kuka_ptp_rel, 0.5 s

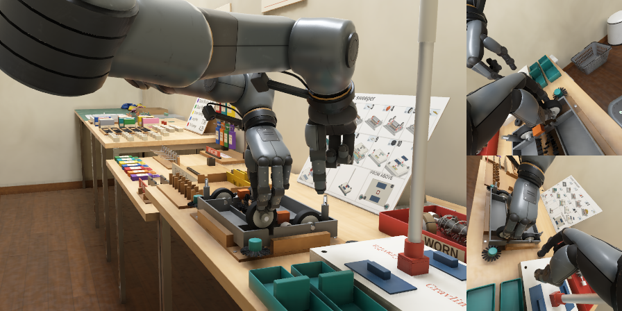R joints -1 58 -20 126 58 -57 -11, 465 -220 973, 0 0 -100, 66 76 0, 16, tips 17 24 123, 25 68 125, 6 44 75, -13 40 66. L joints 42 31 -71 104 62 -51 -19, 419 -92 912, -3 -1 -100, 2 100 -1, 11, tips 17 -33 123, 25 -61 125, 6 -60 125, -13 -42 57. Torso joints 795. Base. Camera 84 -846 1130, 34 92 -16, 94 -35 0

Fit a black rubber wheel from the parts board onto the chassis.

L: PTP_REL {A1 0.69, A2 -0.87, A3 0.20, A4 -3.10, A5 3.13, A6 0.75, A7 -3.94}
L: GRIP(0.0)
